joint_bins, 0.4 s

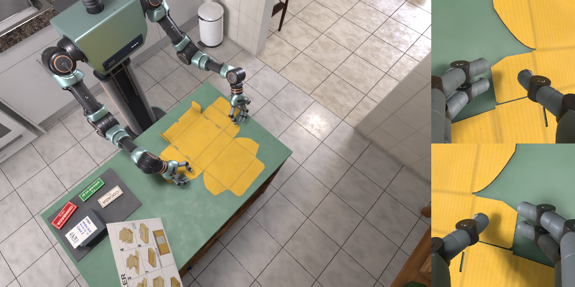R joints 23 6 82 31 -77 83, 647 -186 49, 46 40 -79, 20 -92 -35, 29, tips 0 -24 146, 12 22 146, -12 22 147. L joints 24 9 81 34 -77 82, 647 207 50, 46 -40 -79, -21 -91 35, 30, tips 0 24 146, 12 -23 146, -12 -22 146. Torso joints 795. Base. Camera 1003 -370 1251, -27 30 -91, 76 65 -1

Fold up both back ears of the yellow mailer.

127 127 127 126 130 129 59 128 128 128 128 128 128 128 128 128 128 127 126 127 130 127 60 128 128 128 128 128 128 128 128 128 128 128 128 128
